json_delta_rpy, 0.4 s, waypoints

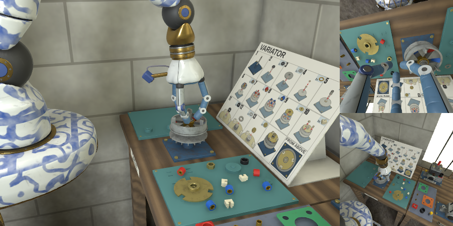R 462 -16 943, 10 -9 -99, 64 77 -1, 20, tips 0 -18 147, 16 9 146, -16 9 146. Base. Camera 205 -702 1265, 26 88 -40, 96 -29 0

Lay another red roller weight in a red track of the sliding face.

{"arm": {"position": {"x": -30.8, "y": -50.1, "z": -70.3}, "rotation": {"roll": 1.6, "pitch": -6.8, "yaw": -27.8}, "thumb": {"thumb_x": 0.0, "thumb_y": 0.1, "thumb_z": 0.0}, "index": {"index_x": 0.1, "index_y": 0.0, "index_z": 0.0}, "middle": {"middle_x": 0.0, "middle_y": 0.1, "middle_z": 0.0}}, "base": {"forward": -0.1, "left": 0.0, "turn_left": 0.0}}
